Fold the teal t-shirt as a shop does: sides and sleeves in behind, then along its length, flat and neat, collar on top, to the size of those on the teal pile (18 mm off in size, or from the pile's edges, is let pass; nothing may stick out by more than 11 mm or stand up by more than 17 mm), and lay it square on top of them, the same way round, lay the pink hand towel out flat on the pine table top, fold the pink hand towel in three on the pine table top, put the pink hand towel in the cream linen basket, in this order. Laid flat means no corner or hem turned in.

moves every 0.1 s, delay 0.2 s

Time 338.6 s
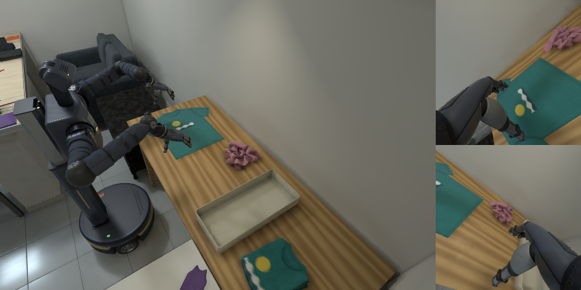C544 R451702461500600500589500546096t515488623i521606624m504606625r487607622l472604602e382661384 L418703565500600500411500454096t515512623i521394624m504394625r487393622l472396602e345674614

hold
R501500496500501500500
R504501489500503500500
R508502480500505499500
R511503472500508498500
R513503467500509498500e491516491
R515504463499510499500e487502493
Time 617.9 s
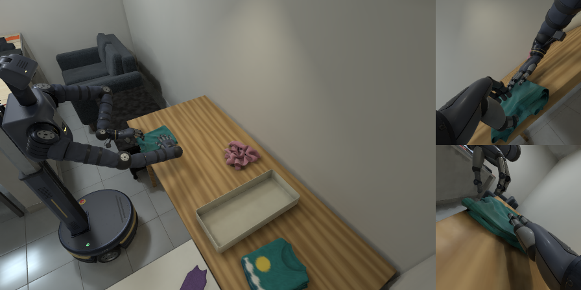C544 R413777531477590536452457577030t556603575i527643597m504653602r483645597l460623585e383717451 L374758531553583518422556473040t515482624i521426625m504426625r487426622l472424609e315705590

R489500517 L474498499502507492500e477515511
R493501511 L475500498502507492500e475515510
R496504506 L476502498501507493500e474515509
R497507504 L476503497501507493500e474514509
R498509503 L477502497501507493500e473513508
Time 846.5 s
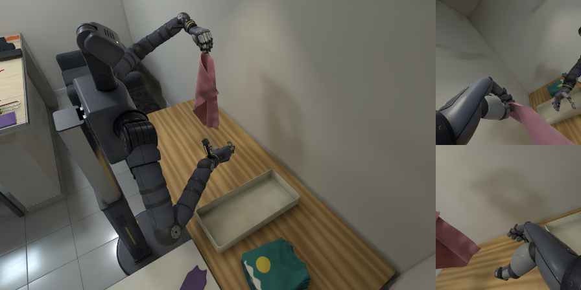C544 R504706468480543588597498523078t515500625i521593625m504593625r487594622l472595607e460690345 L486617544537580452450561562000t515459625i521447626m507448625r488453621l472451609e390631574

hold
hold
hold
hold
hold
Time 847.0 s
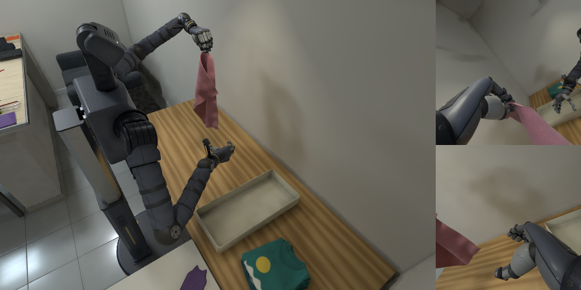C544 R504707468480543588598500522078t515500625i521593625m504593625r487594622l472595607e460690346 L485616544538579451451562562000t515459625i521447626m507448625r488453621l472451609e390632574

hold
hold
hold
hold
hold
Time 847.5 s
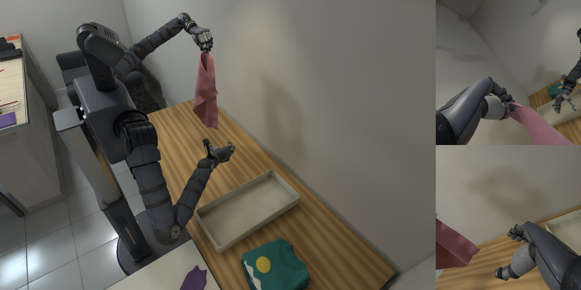C544 R504707468480543588598499522078t515500625i521593625m504593625r487594622l472595607e460690346 L486616544538579451451562562000t515459625i521447626m507448625r488453621l472451609e390632574

hold
hold
hold
hold
hold
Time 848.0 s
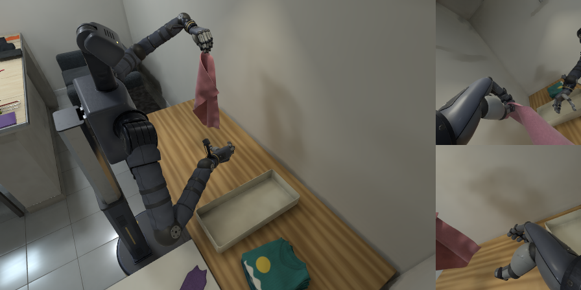C544 R504707468480543588598499522078t515500625i521593625m504593625r487594622l472595607e460690346 L486616544538579451451562562000t515459625i521447626m507448625r488453621l472451609e390632574

hold
hold
hold
hold
hold
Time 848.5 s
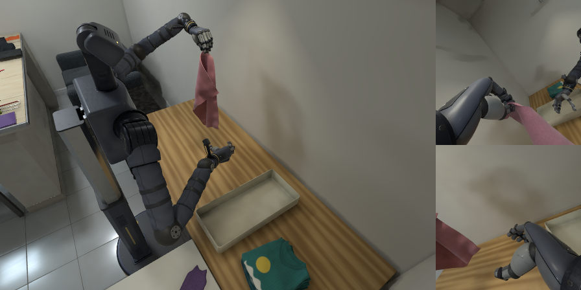C544 R504707468480543588598499522078t515500625i521593625m504593625r487594622l472595607e460690346 L486616544538579451451562562000t515459625i521447626m507448625r488453621l472451609e390632574

hold
hold
hold
hold
hold
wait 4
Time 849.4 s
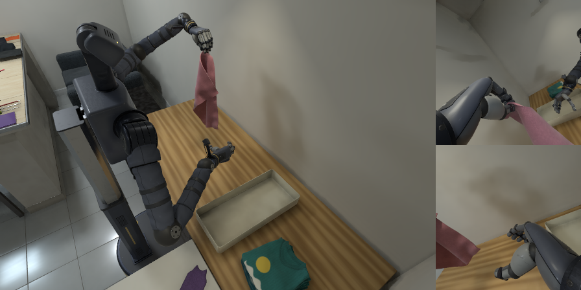C544 R504707468480543588598499522078t515500625i521593625m504593625r487594622l472595607e460690346 L486616544538579451451562562000t515459625i521447626m507448625r488453621l472451609e390632574

hold
hold
hold
hold
hold
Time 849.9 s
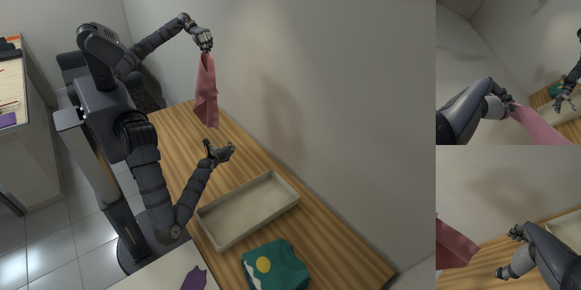C544 R504707468480543588598499522078t515500625i521593625m504593625r487594622l472595607e460690346 L486616544538579451451562562000t515459625i521447626m507448625r488453621l472451609e390632574

hold
hold
hold
hold
hold
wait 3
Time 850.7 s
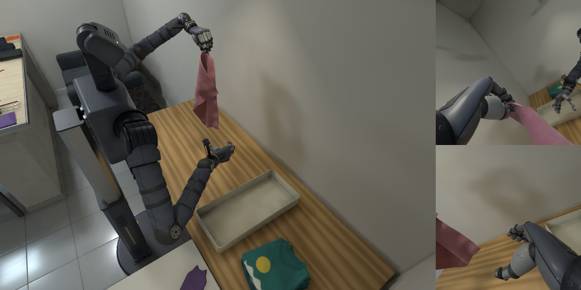C544 R504707468480543588598499522078t515500625i521593625m504593625r487594622l472595607e460690346 L486616544538579451451562562000t515459625i521447626m507448625r488453621l472451609e390632574

hold
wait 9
R503501504501499501500t500504500i500495500m500495500r500496500l500497501
R507503510502497501500t500511500i500488500m500488500r500489500l500490502
R512504516503496501500t500511500i500488500m500488500r500489500
R515505520503495501500t500509500i500495500m500495500r500495500l500492501 L501500500
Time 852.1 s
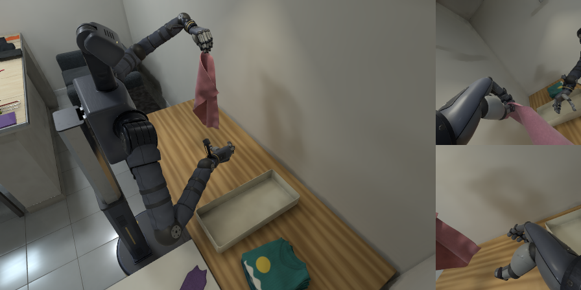C544 R505707469479542588597500523076t515501625i521592625m504592625r487594622l472594607e461690346 L485616543538579451451562562000t515459625i521447626m507448625r488453621l472451609e390632574

R515505523504494502500t500503500i500498500m500497500r500496500
R514506526504494502500t500499500m500499500
R512506527504494501500t500504500i500495500m500497500
R510505527504494502500t500501500i500499500m500499500
R508506526504494502500t500505500i500498500m500498500
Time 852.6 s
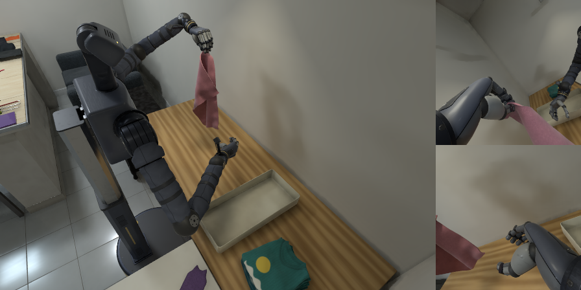C544 R512710481469535588595501533054t515512625i521581625m504581625r487582622l472583609e476689355 L486616543538579451451562562000t515459625i521447626m507448625r488453621l472451609e391632574

R505506525504493502500t500499500i500502500m500501500
R502506524505493502500
R501505523504494501500
R497505523504494501500e520493525
R494505522504494502500e516495525 Le499497500
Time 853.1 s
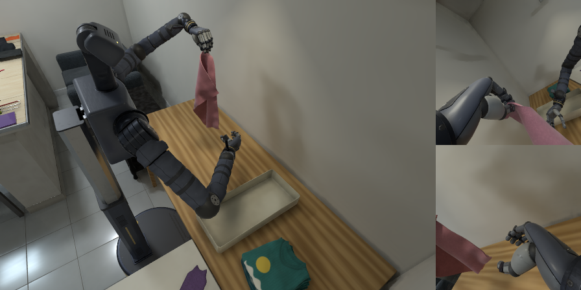C544 R515713495457526586590501545051t515514625i521580625m504580625r487581622l472583609e494682368 L486616543538579451451562562000t515459625i521447626m507448625r488453621l472451609e391632574

R491506522504494502500
R489505522503494502500
R487506523503495502500
R487505523503496502500
R486504523502497502500
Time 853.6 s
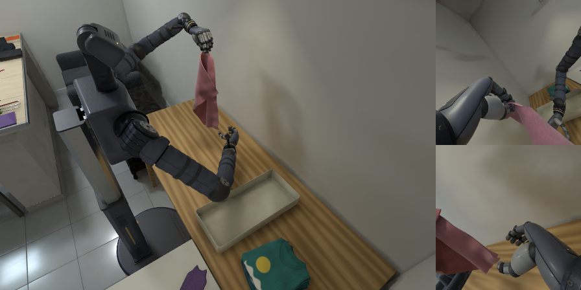C544 R511715508446518582584500555052t515513625i521580625m504580625r487581622l472583609e503679383 L486616543538579451451562562000t515459625i521447626m507448625r488453621l472451609e390631574

R486502522
R485502519
R486501516
R489500512
R492500508
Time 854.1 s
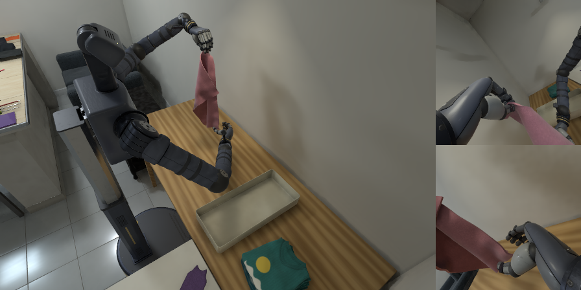C544 R503717520442514580581500559052t515513625i521580625m504580625r487581622l472583609e501683394 L486616544538579451451562562000t515459625i521447626m507448625r488453621l472451609e390631574

R496501504
hold
hold
hold
Rt500505500i500495500m500495500r500495500l500496500
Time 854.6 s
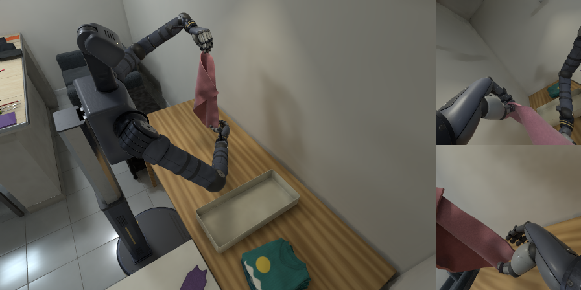C544 R499718524442514580581500558052t515513625i521580625m504580625r487581622l472583609e499686397 L486616544538579451451562562000t515459625i521447626m507448625r488453621l472451609e390631574

hold
Rt500505500i500495500m500495500r500495500l500496500
Rt500505500i500495500m500495500r500495500l500496500
Ri500495500m500495500r500494500l500496500
Rt500504500i500495500m500495500r500494500l500495500
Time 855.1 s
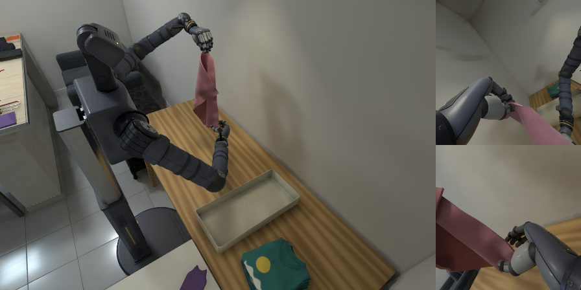C544 R499717524442514580581500558043t515518625i521576625m504576625r487577622l472579609e499686397 L486616544538579451451562562000t515459625i521447626m507448625r488453621l472451609e390631574

Rt500505500i500495500m500495500r500494500l501495500
Rt500505500i500495500m500495500r500494500l501495500
Rt500505500i500495500m500495500r500494500l500495500
Rt499505500i500495500m500495500r500494500l500495500
Rt499506500i500495500m500495500r500494500l500495500
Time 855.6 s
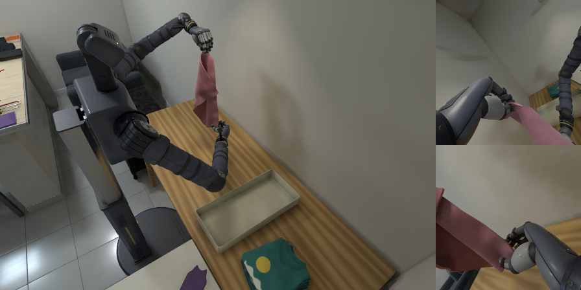C544 R499717524442514580581500558029t516524625i521568625m504568625r487567622l473571609e499686397 L486616543538579451451562562000t515459625i521447626m507448625r488453621l472451609e390631574

Rt500506500i500495500m500495500r500494500l500495500
Rt500506500i500495500m500495500r500494500l500495500
Rt500506500i500494500m500495500r500494500l500494500
Rt500506500i500494500m500495500r500494499l500494500
Rt500506500i500494500m500495500r500494499l500494500
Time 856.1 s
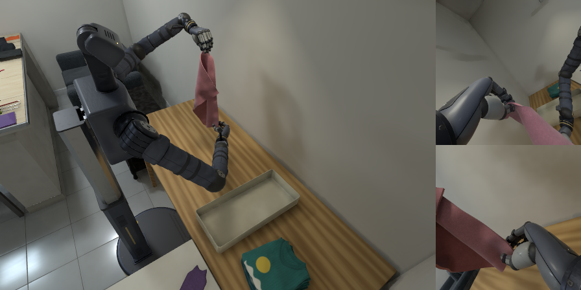C544 R499717524442514580581500558013t515533625i521560626m504560625r487558622l472564609e499686397 L486616543538579451451562562000t515459625i521447626m507448625r488453621l472451609e390631574

Rt500506500i500494500m500495500r500494500l500494500
Rt500507499i500494499m500494499r500495500l500494500
Rt500509499i500492498m500494500l500494500
Rt500505499m500494500l501495500
Rt500508497i500494498m500497498r500499500
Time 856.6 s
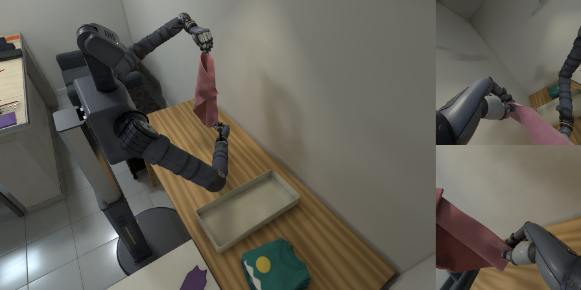C544 R499717524442514580581500558001t515537626i521554627m504553626r487549622l472554610e499686397 L486616543538579451451562562000t515459625i521447626m507448625r488453621l472451609e390631574

Rt502525491i498486495m501493496
Rt504540482i497480491m501490493
Rt506547476i497477488m501487493
Ri497476488
Rt505544476
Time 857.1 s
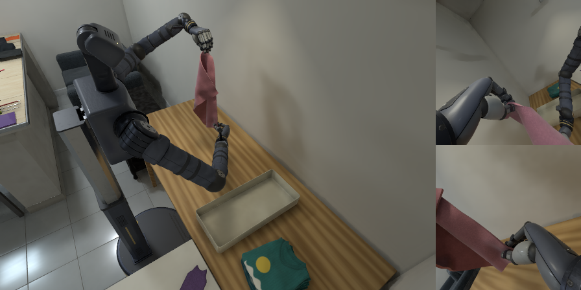C544 R499717524442514580581500558000t515538626i521551626m504552626r487547622l473549610e499686397 L486616544538579451451562562000t515459625i521447626m507448625r488453621l472451609e390631574

hold
hold
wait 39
R500499499
R501497496499500499500 L498500501
R503494492497500497500 L497500503
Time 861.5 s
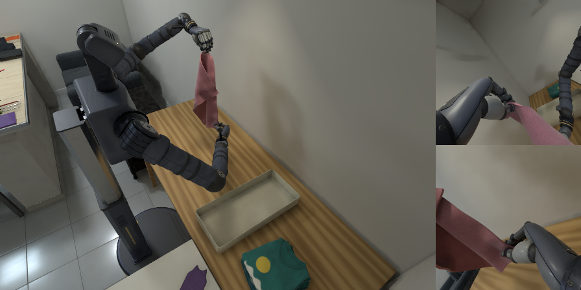C544 R499717524442514580581500558000t516540626i522552626m505552627r487547622l473549610e499686397 L486616544538579451451562562000t515459625i521447626m507448625r488453621l472451609e390631574

R505490488496500496500 L495500504
R507487484495500495500 L493501505501499500500
R507484481494500495500 L492502506501498500500
R507482480493500494500 L491502506
R507482480493501494500 L490503506500499501500
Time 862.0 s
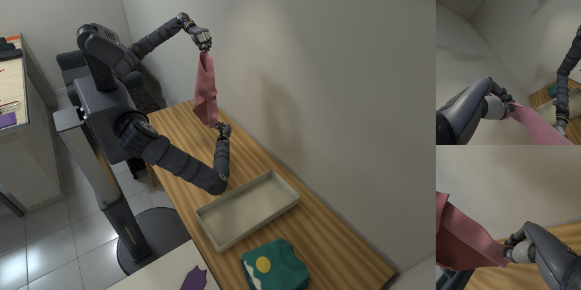C544 R502714519443522579581499558000t516540626i522552626m505552627r487547622l473549610e500684391 L484617545538579452451561562000t515459625i521447626m507448625r488453621l472451609e388632574

R507482481493501494500 L491504507500499501500
R506482481493500494500 L491504507501498500500
R506481482494500494500 L491504506
R505481482493500494500 L490504505500499501500
R504480482493500494500 L490504505500499501500
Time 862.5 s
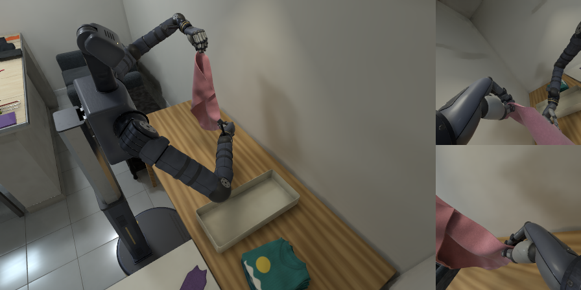C544 R506704508448539576582497557000t516540626i522552626m505552627r487547622l473549610e503676379 L479619549539580454449560561000t515459625i521447626m507448625r488453621l472451609e382633575

R504481483493500494500 L491505505501499500500
R503481484493500494500 L491505505501498500500
R503480485493500494500 L491505505
R502479486493501494500 L490506505500499501500
R502479487493501494500 L490506504500499501500
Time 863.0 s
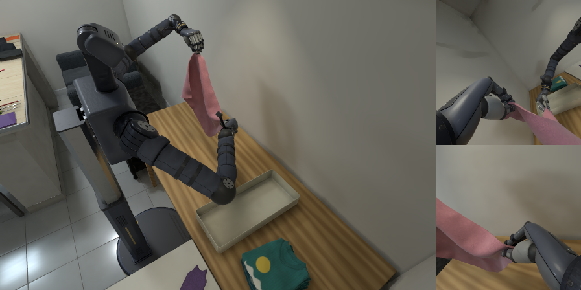C544 R509694498454554570582495557000t516540626i522552626m505552627r487547622l473549610e507665370 L474622552540580456447559560000t515459625i521447626m507448625r488453621l472451609e376634575

R501479487493500493500e505478493 L490505504500498500500
R500479488492500493500 L490506503500498500500e486498500
R500479488492500494500 L490507503500498501500
R499479488492500494500 L490507503500498500500
R500478488492500493500 L490508503501498500500
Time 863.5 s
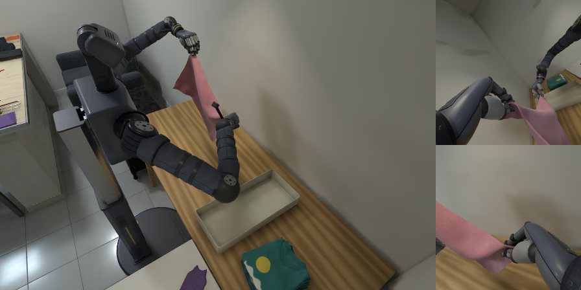C544 R510683490463569562582493557000t516540626i522552626m505552627r487547622l473549610e509654365 L468625555540581457444559558000t515459625i521447626m507448625r488453621l472451609e369635575

R499478488492500493500 L490508503501498500500
R498477489492501493500 L490509502500498500500
R498477489492501493500 L489510502500498500500
R498477489492500493500 L489510502500498501500
R497477489492500493500 L489510502500498501500
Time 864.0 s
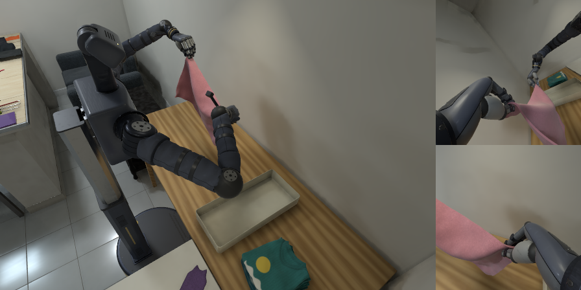C544 R510672483473582551582491557000t516540626i522552626m505552627r487547622l473549610e510646364 L463630556542581459442558556000t515459625i521447626m507448625r488453621l472451609e361636574

R496477490492500493500e504482505 L489511501500498500500
R495476490492501493500e504480507 L489511501500498500500
R495476491492501493500 L489511501500498500500e483500495
R495476491492500494500 L488512501500498500500e483501495
R495476492492500494500 L489513501500498501500
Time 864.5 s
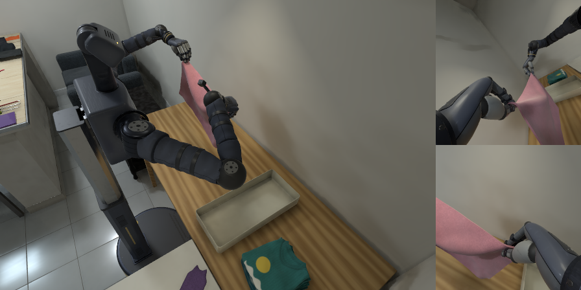C544 R509659477486591538581488558000t516540626i522552626m505552627r487547622l473549610e512636366 L457636557543581461439558554000t515459625i521447626m507448625r488453621l472451609e351635572

R495477493493500494500 L490511500
R494480494494500494500 L491511499500499500500
R496484495495501496500 L493508500501498500500
R497489497496501497500 L495505500
R499494498 L497503500
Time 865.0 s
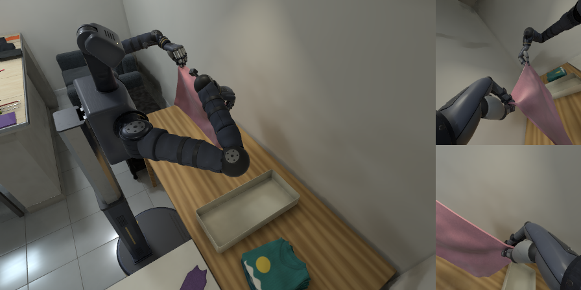C544 R506647472498597526580486559000t516541626i522552626m505552627r487547622l473549610e515628372 L451642557544582463437558552000t515459625i521447626m507448625r488453621l472451609e343634569

R500499499
hold
hold
hold
R500502500 L499501500
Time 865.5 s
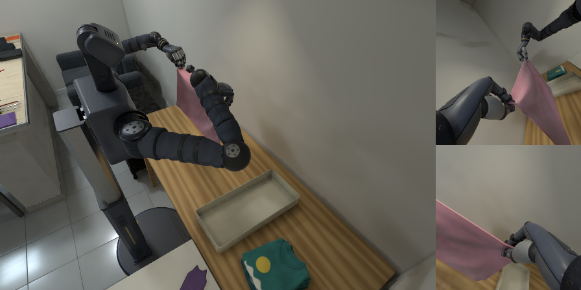C544 R506644471500597522580486559000t516541626i522553626m505552627r487547622l473549610e515626374 L450644557544582464437557552000t515459625i521447626m507448625r488453621l472451609e341634568

R500506500e499503499 L499506500e499507500
R500512499e499509499 L500512500e500513500
R500516499e500515499 L500516500e499517500
R500520500e500518499 L500520500e499516500
R500521500e500518499 L500521501e499516500
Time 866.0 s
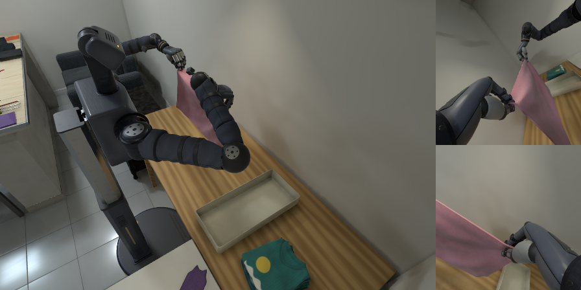C544 R506647471500597522580486559000t516541626i522553626m505552627r487547622l473549610e515628373 L450647557544582464437557552000t515459625i521447626m507448625r488453621l472451609e341637568

R500517500e500516500 L500516501e499515500
R500514499e500515500 L499515500e499514500
R500513499e500514500 L499513500e499514500
R500513499e500513500 L500512500e499514501
R500513500e500513500 L500513500e500514500
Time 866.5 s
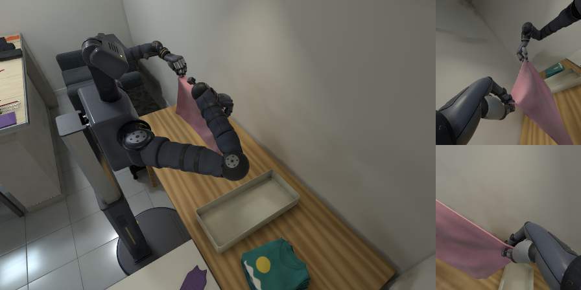C544 R506657471500597522580486559000t516541626i522553626m505552627r487547622l473549610e515637373 L450657557544582464437557552000t515459625i521447626m507448625r488453621l472451609e341646568

R500513500e500513500 L500513500e499514500
R500513500e500514500 L500514500e500514500
R500515499e500515500 L499515500e499515500
R500514499e499515500 L499513500e499515500
R500516499e500517500 L500516500e500516500
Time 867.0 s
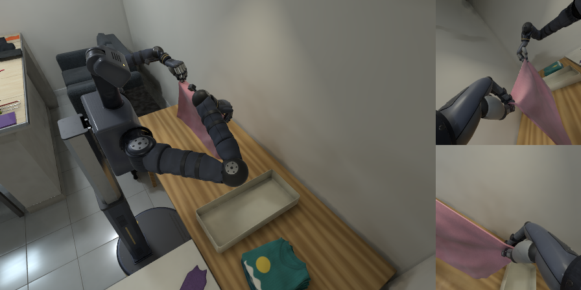C544 R506665471500597523580486559000t516541626i522553626m505552627r487547622l473549610e515645373 L450665557544582464436557552000t515459625i521447626m507448625r488453621l472451609e341653568

R500516500e500516500 L500516501e500516500
R500515500e500515500 L500516501e500515500
R500514500e500515500 L499514501e500515500
R500515499e500516500 L499515500e499516500
R500517499e499517500 L500516500e499516500
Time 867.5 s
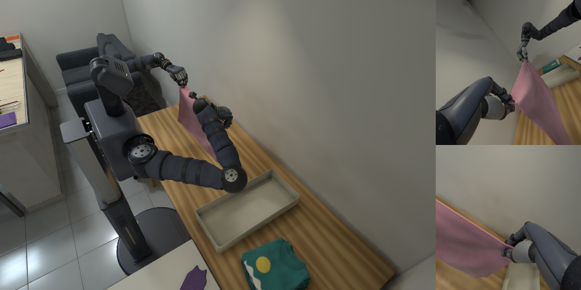C544 R506674471500597522580486559000t516541626i522553626m505552627r487547622l473549610e515654373 L450674557544582464437557552000t515459625i521447626m507448625r488453621l472451609e341662568

R500519499e500518499 L500519500e500518500
R500518500e500517500 L500518500e499518500
R500515500e500515500 L500515500e500516500
R500514500e500515500 L499513500e500515500
R500515499e500516500 L499516500e499516500
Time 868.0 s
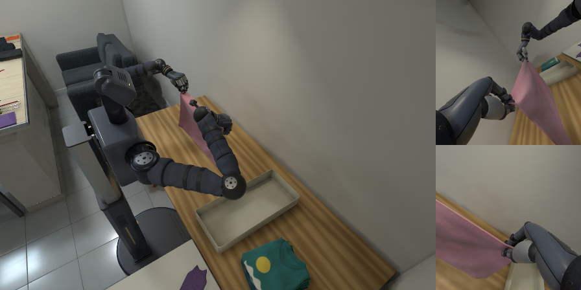C544 R506683471500597522580486559000t516541626i522553626m505552627r487547622l473549610e515663373 L450683557544582464437557552000t515459625i521447626m507448625r488453621l472451609e341672568

R500516499e500516500 L500516500e499516500
R500514499e499514499 L500514500e499515500
R500516500e500516500 L500516500e500516500
R500517500e500518500 L499517501e500517500
R500515500e500517500 L500515501e500518500
